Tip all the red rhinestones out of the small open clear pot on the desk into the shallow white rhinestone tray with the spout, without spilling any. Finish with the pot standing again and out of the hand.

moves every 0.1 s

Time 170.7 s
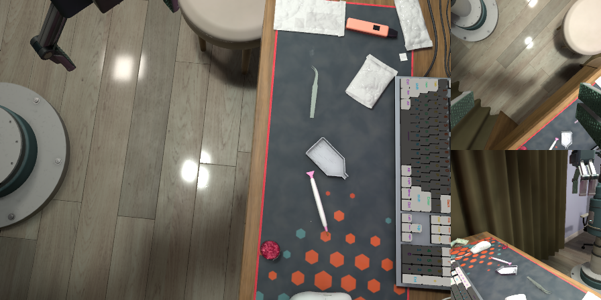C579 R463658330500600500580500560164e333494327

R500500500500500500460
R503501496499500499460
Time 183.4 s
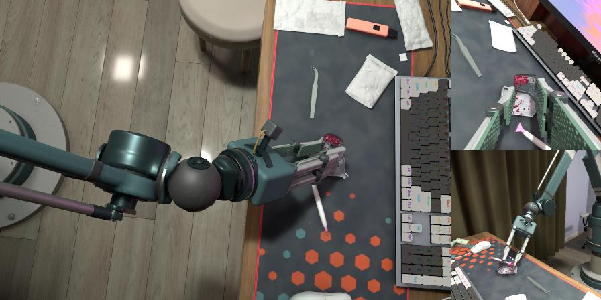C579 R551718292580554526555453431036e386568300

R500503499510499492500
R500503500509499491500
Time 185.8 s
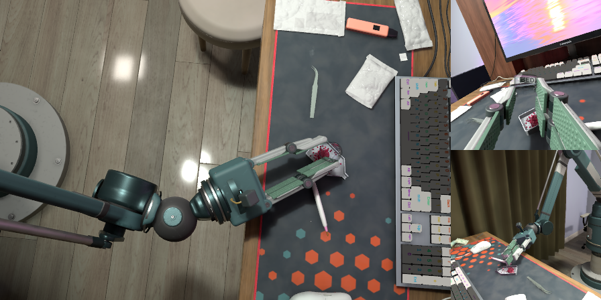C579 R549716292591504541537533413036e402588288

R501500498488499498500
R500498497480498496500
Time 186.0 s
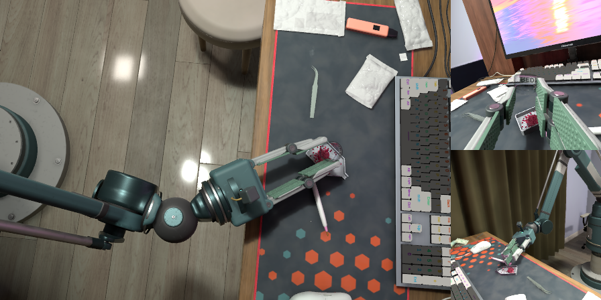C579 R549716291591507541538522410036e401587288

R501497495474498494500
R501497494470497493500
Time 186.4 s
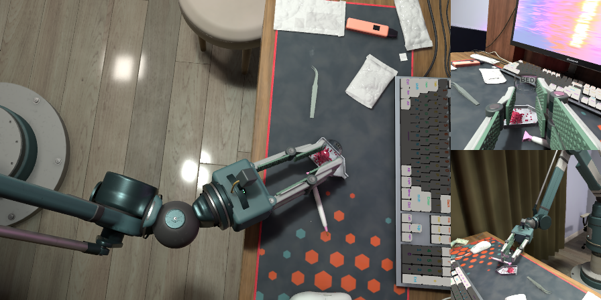C579 R550715289590517540543476413036e397582288

R500495495470498503500
R498494497473499512500
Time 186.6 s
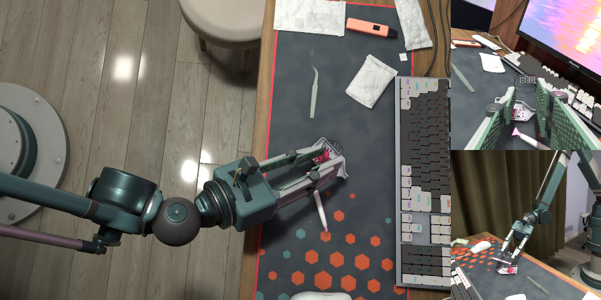C579 R549713288588530537547459421036e392576290

R498494498477500519500
R497492497475501519500
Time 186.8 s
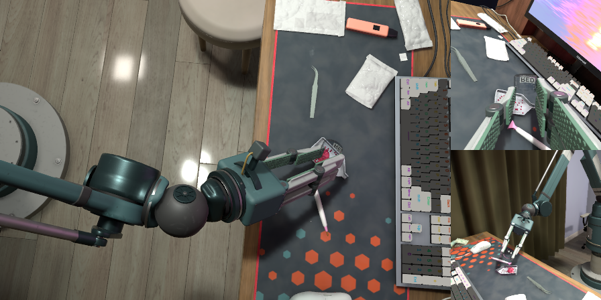C579 R549712287582549531554454429036e385568295

R497492495472501516500
R495492493470500513500
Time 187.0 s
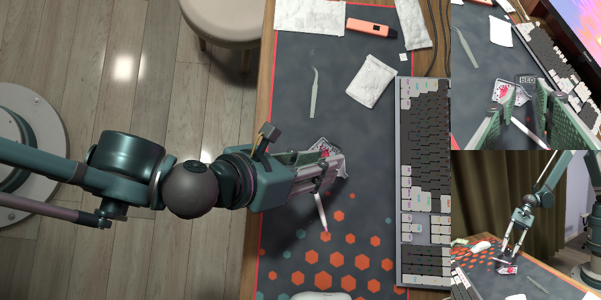C579 R548710286575563519560446441036e380562301

R493492487468499511500
R490492482468497509500
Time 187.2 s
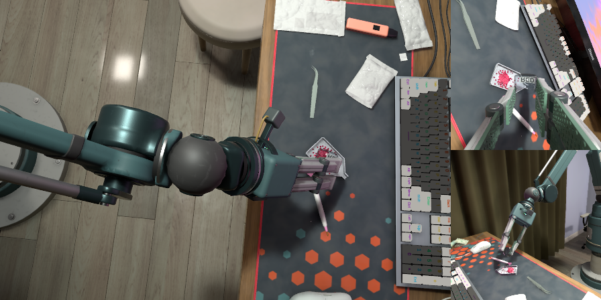C579 R546709283569572505566439457036e376558305

R489493479468496508500
R486493475468495508500
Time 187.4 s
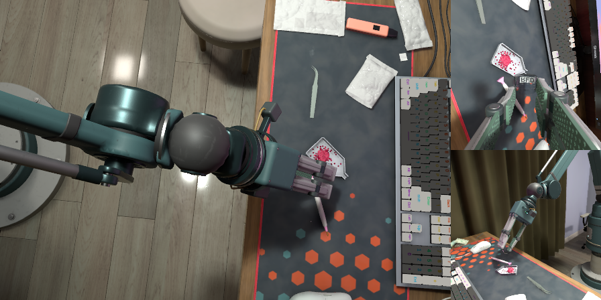C579 R543707278565576490572435475036e373556309

R485494474468494509500
R484495472468493508500
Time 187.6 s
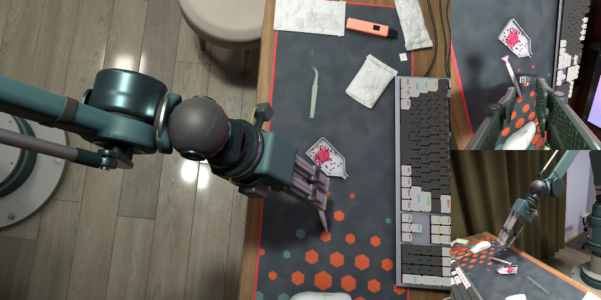C579 R540706272561576476577437495036e371555311

R483496472468492506500
R482496472467492504500
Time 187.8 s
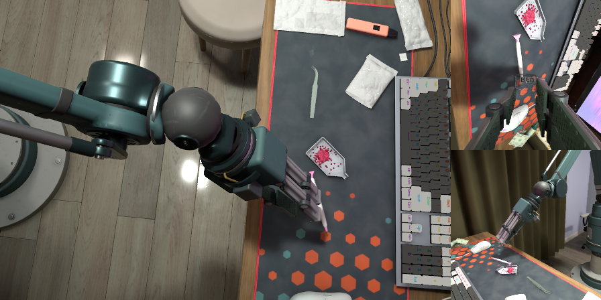C579 R536705266560571463579441516036e371554312

R483497472467492503500
R483500474468492503500
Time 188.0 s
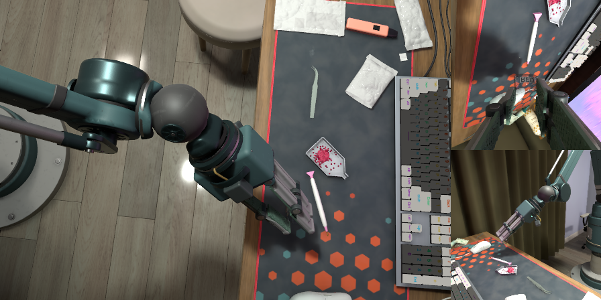C579 R532704259561562451579449535036e371554313

R483504476468492502500
R484508479467493500500
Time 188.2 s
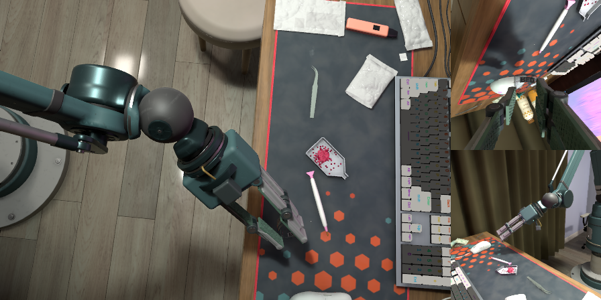C579 R528705254565549442576461551036e374556313

R485513481467494499500
R488518486469495498500
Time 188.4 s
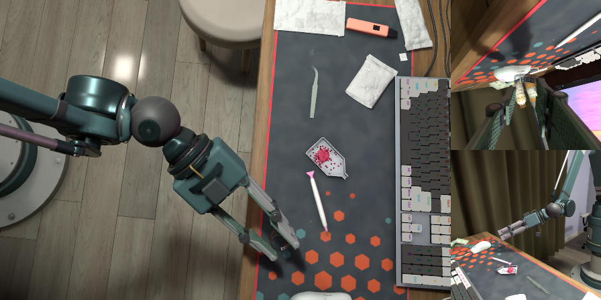C579 R525708250569533435573474564036e380561313

R490521491472497498500
R493524495475499498500
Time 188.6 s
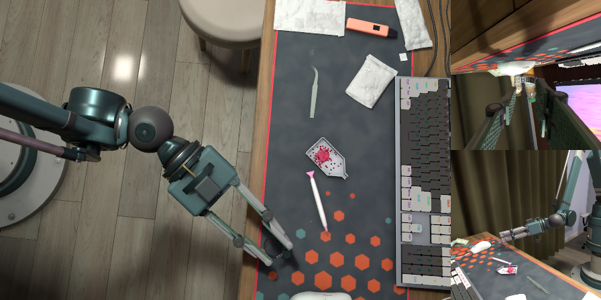C579 R523712249571518432570487570036e390569311

R496526498479500498500
R499524500485500499500
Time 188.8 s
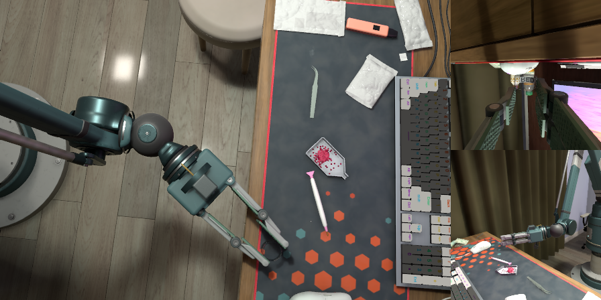C579 R522717249572507431569497572036e400580310

R499517501492501499500
R499511501
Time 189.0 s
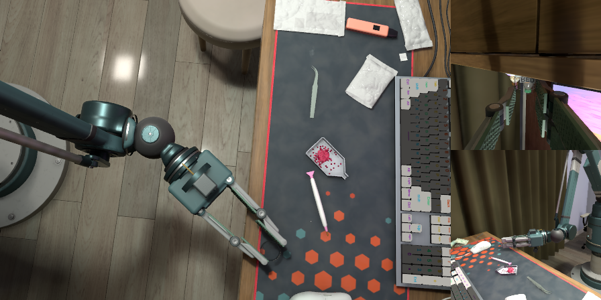C579 R522720249572503430570500572036e406586310

R500507500
R500504500
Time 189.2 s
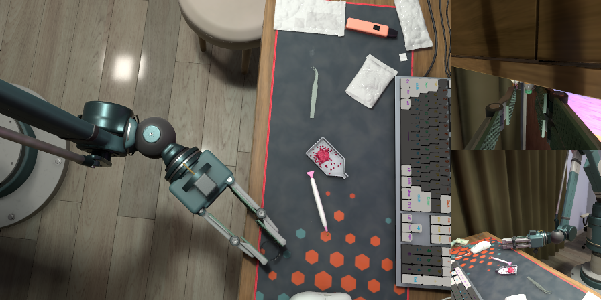C579 R522722249571503430570500571036e407588310

R500502500
hold
R500500500500500500500
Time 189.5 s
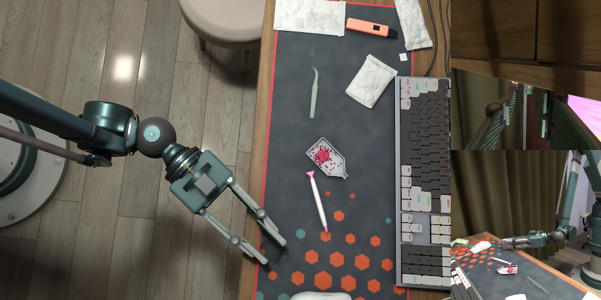C579 R522722249571503430570500571036e407588310

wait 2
R500500499500500500520
hold
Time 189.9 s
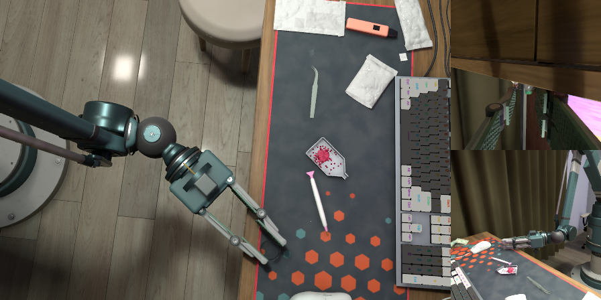C579 R522722249571503430570500571036e407588310

R500500500
hold
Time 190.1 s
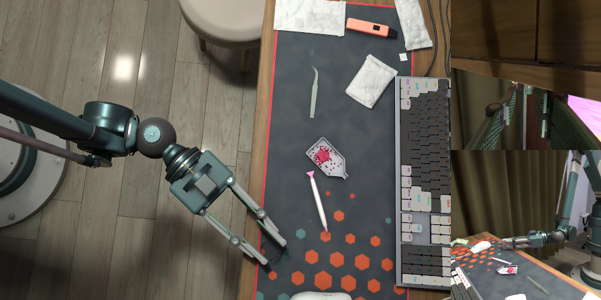C579 R522722249571503430570500571037e407588310

hold
hold
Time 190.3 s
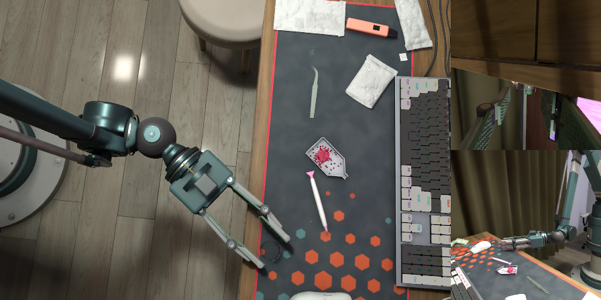C579 R522722249571503430570500571056e407588310

hold
hold
R497497503501500501519
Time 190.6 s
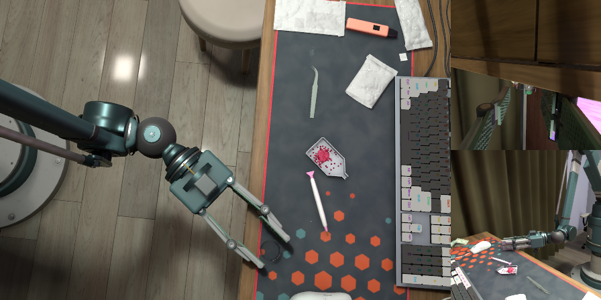C579 R522722249571503430570500571056e407588310

R493493506502500502500
R489488510503500503500
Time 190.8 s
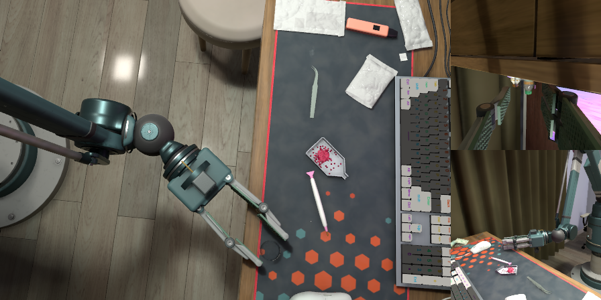C579 R521720250571505430570499571056e405585311

R486485513503500504500
R483481516504500505500
